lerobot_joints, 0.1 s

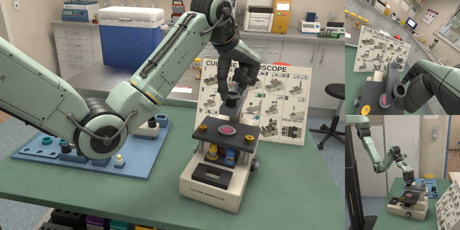R joints 57 37 98 2 -95 -1, 471 -550 280, 3 -2 -100, 57 -82 4, 24, tips 20 26 149, 20 85 150, 9 54 76, -13 52 67. Torso joints 743. Camera -233 -367 561, 89 -2 -45, -1 -100 3
{"j1.pos": 56.9, "j2.pos": 36.6, "j3.pos": 97.8, "j4.pos": 1.8, "j5.pos": -95.3, "j6.pos": -0.5, "grip.pos": 21, "thumb_x.pos": 19.6, "thumb_y.pos": 25.8, "thumb_z.pos": 148.6, "index_x.pos": 19.6, "index_y.pos": 84.6, "index_z.pos": 149.7, "middle_x.pos": 8.6, "middle_y.pos": 53.7, "middle_z.pos": 75.7, "ring_x.pos": -13.4, "ring_y.pos": 52.1, "ring_z.pos": 67.4, "t1.pos": 742.9}

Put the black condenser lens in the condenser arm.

{"j1.pos": 56.9, "j2.pos": 36.1, "j3.pos": 97.5, "j4.pos": 1.8, "j5.pos": -94.6, "j6.pos": -0.5, "grip.pos": 8, "thumb_x.pos": 20.3, "thumb_y.pos": 41.8, "thumb_z.pos": 145.6, "index_x.pos": 21.5, "index_y.pos": 69.2, "index_z.pos": 147.1, "middle_x.pos": 8.6, "middle_y.pos": 53.5, "middle_z.pos": 76.3, "ring_x.pos": -13.4, "ring_y.pos": 51.5, "ring_z.pos": 67.3, "t1.pos": 742.9}
